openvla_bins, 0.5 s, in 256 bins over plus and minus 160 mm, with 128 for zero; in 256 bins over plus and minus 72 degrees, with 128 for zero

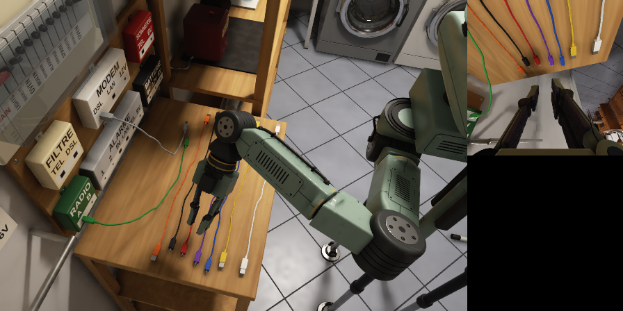R -82 154 806, -35 87 34, 85 45 -28, 23. Base. Camera 873, 6 -61 -79

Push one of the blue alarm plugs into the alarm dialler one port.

146 180 155 129 110 104 49 128 128 128
